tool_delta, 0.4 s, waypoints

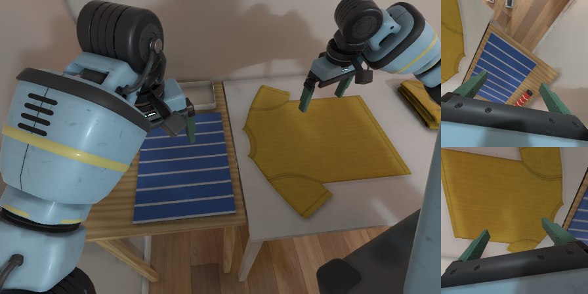R 263 442 483, 0 100 0, -89 0 -45, 110. L -111 360 268, 0 100 0, -89 0 -45, 110. Base. Camera 612, 0 80 60, 100 0 0

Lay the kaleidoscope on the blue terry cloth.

R526558520493496469442 L446518540508491431460 B500500500
